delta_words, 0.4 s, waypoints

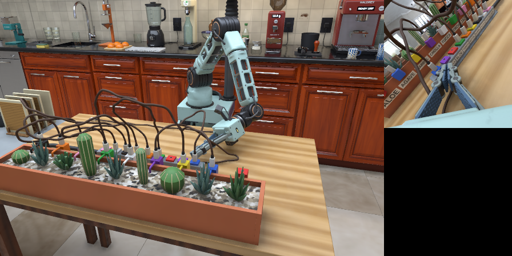R 6 467 811, -75 25 -62, -52 35 78, 1. Base. Camera 508, -1 42 91, 100 2 0

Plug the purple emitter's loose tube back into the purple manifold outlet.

R right 3 up 2 away 10 tipaway 20 ccw 13 tipleft 1 open 29 B500500500
